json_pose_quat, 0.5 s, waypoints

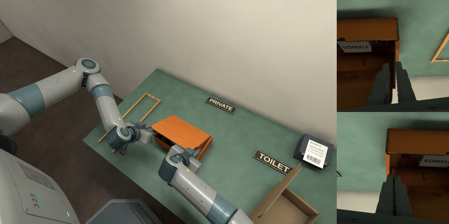R 596 -111 115, 68 12 -73, -10 99 8, 2. L 544 101 133, 69 10 -72, -23 97 -8, 13. Base. Camera 302 -337 946, 35 47 -81, 72 -69 -9
{"right": {"position": [0.596, -0.111, 0.115], "rotation": [0.367, -0.030, 0.928, 0.055], "gripper": 0.002}, "left": {"position": [0.544, 0.101, 0.133], "rotation": [0.374, -0.122, 0.919, 0.005], "gripper": 0.013}, "base": [0.000, 0.000, 0.000]}

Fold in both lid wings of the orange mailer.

{"right": {"rotation": [0.370, -0.029, 0.927, 0.054], "gripper": 0.000}, "left": {"position": [0.515, 0.146, 0.141], "rotation": [0.371, -0.112, 0.922, 0.007], "gripper": 0.033}}
